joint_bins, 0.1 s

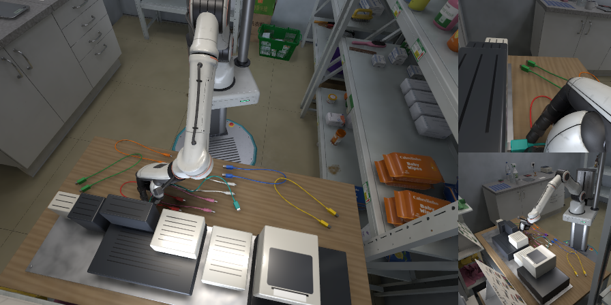R joints 18 40 91 -69 71 141, 610 -364 45, 31 -30 -90, -77 -64 -5, 0, tips 17 53 176, 23 80 179, 9 64 90, -14 60 80, -31 59 72. Torso joints 507. Base. Camera 963 -202 810, -54 18 -82, 23 97 5

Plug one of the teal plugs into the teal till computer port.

128 129 127 128 128 127 1 128 128 128 128 128 128 128 128 128 128 128 128 128 128 128 128 128 128 128
